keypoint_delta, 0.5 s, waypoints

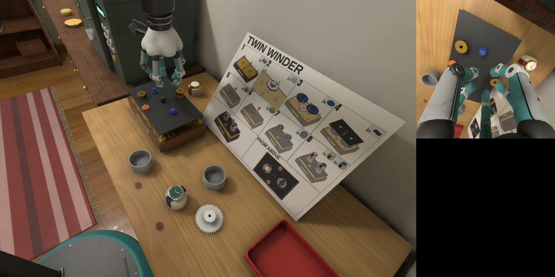R -106 363 545, 0 100 0, 100 0 7, 40, tips 0 -28 147, 27 -8 146, 17 23 147, -16 23 147, -27 -8 146. Camera 505, 4 76 65, 100 -5 0

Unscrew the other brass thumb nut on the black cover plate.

R523499503520501555478501444t500499500i500499500m500500500r500500500l500499501
